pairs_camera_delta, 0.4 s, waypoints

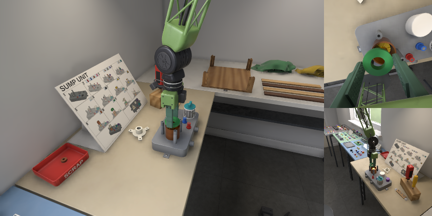R 39 49 712, 2 85 53, 34 -50 79, 57. Camera 546, -2 -85 -53

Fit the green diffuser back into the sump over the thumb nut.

position x=+2 y=+2 z=+17 rotation rx=+0.4 ry=-0.5 rz=-0.3 grip=-9
